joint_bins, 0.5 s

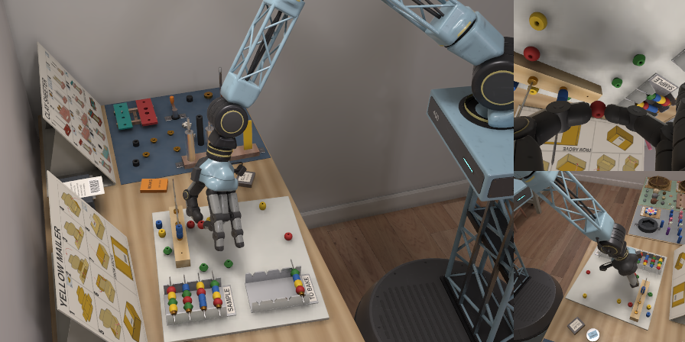R joints 26 52 32 105 -16 14 -114, 789 68 106, 28 32 -90, -54 83 13, 14, tips 0 -21 158, 30 107 171, 0 16 160, -30 103 173. Torso joints 585. Camera 841 1237 1228, -12 -76 -63, -99 16 0

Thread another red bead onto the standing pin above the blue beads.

149 137 162 85 124 198 74 0 128 128 128 128 130 126 128 128 128 128 124 129 128
